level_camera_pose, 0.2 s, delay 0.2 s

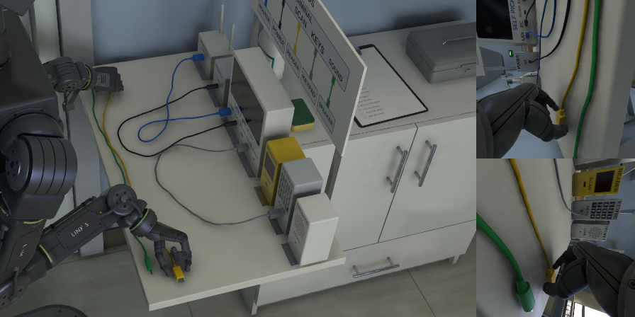R -5 1402 1020, 28 70 -65, 92 0 40, 16, tips 13 19 105, 13 60 106, 5 36 62, -8 34 55, -18 33 49. L -215 1401 1598, -2 70 71, -100 0 -3, 16, tips 13 -19 104, 13 -60 105, 5 -36 62, -8 -34 55, -18 -33 50. Base. Camera 2263, 6 72 70, 100 -9 0
R499850505528570435592500540016t500500500i500500500m500500500r500500500l500500500 L446850649498570571400500497016t500500500i500500500m500500500r500500500l500500500 B500500500

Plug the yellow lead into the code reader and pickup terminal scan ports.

R499851505528570435592500540007t500506500i500492500r500500499 L446851649498570571400500497009t500496500i500507500
